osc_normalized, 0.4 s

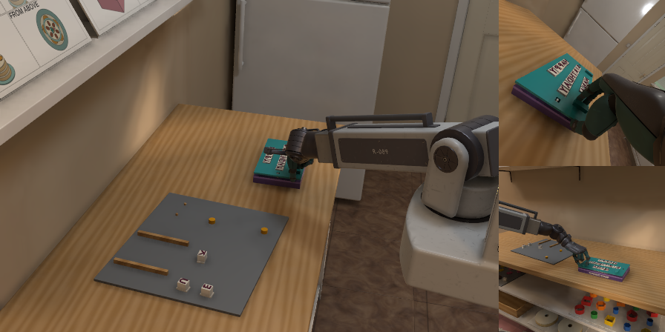R 529 -381 847, 8 -23 -97, 18 -95 24, 35, tips 14 21 122, 24 71 123, 6 71 122, -8 29 73, -16 29 64. Base. Camera 52 1296 1753, 31 -83 -46, -93 -37 5

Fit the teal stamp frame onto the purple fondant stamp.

[0.005, -0.001, -0.044, 0.000, 0.000, 0.000, 0.56, 0.000, 0.000, 0.000, 0.000, 0.000, 0.000, 0.000, 0.000, 0.000, 0.000, 0.000, 0.000, 0.000, 0.000, 0.000, 0.000, 0.000, 0.000]
